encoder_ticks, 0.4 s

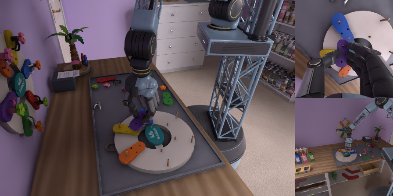R joints -36 49 26 96 -30 42 -87, 472 574 101, 1 0 -100, -96 27 -1, 17, tips 0 -23 176, 30 18 178, 0 18 178, -30 20 179. Torso joints 517. Camera 417 1153 579, 5 -82 -57, -100 -6 1
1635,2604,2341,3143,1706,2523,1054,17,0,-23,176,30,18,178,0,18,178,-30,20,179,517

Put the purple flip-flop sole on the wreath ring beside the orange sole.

1577,2659,2406,3057,1649,2590,896,3,0,-4,169,30,9,175,0,8,175,-30,10,175,517
